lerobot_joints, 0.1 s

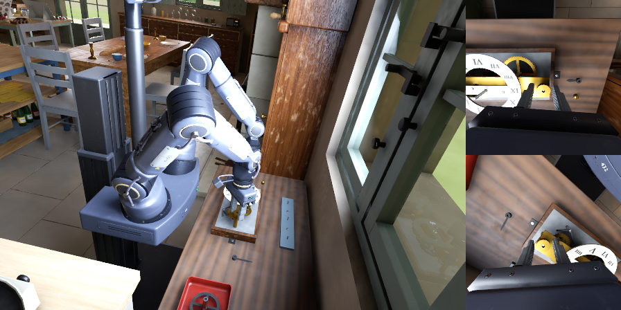R joints 1 33 29 120 -46 50 -159, 360 -90 100, 0 0 -100, -65 76 0, 37. L joints -65 44 -64 123 29 41 159, 359 143 100, 0 0 -100, 9 100 0, 37. Torso joints 466. Base. Camera 404 -833 750, -10 86 -50, 98 18 12
{"right_j1.pos": 0.7, "right_j2.pos": 32.9, "right_j3.pos": 29.2, "right_j4.pos": 120.1, "right_j5.pos": -45.8, "right_j6.pos": 50.1, "right_j7.pos": -159.0, "right_grip.pos": 34, "left_j1.pos": -64.7, "left_j2.pos": 43.6, "left_j3.pos": -64.3, "left_j4.pos": 123.2, "left_j5.pos": 29.0, "left_j6.pos": 41.0, "left_j7.pos": 159.1, "left_grip.pos": 34, "t1.pos": 465.9, "forward.pos": 0.0, "left.pos": 0.0, "turn_left.pos": 0.0}

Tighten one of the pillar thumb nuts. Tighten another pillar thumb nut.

{"right_j1.pos": 0.6, "right_j2.pos": 32.9, "right_j3.pos": 29.2, "right_j4.pos": 120.1, "right_j5.pos": -45.7, "right_j6.pos": 50.2, "right_j7.pos": -158.9, "right_grip.pos": 34, "left_j1.pos": -64.7, "left_j2.pos": 43.6, "left_j3.pos": -64.3, "left_j4.pos": 123.2, "left_j5.pos": 28.9, "left_j6.pos": 41.0, "left_j7.pos": 159.0, "left_grip.pos": 34, "t1.pos": 465.9, "forward.pos": 0.1, "left.pos": -0.1, "turn_left.pos": 0.0}
